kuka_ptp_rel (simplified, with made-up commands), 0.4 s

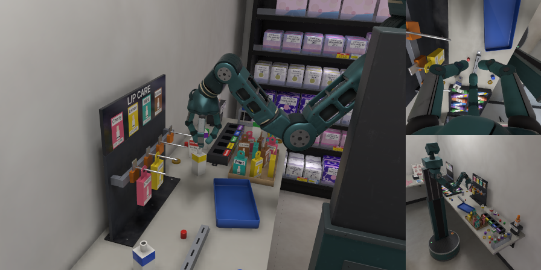R joints -101 33 104 -20 -100 -159, 21 480 283, 0 0 -100, -34 -94 0, 23, tips 0 -20 153, 17 10 153, -17 10 153. Torso joints 832. Base. Camera -856 243 708, 88 24 -41, 28 -96 5

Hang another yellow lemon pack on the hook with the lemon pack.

PTP_REL {A1 7.70, A2 -6.14, A3 10.42, A4 -5.49, A5 -6.43, A6 3.84}
GRIP(23.1)
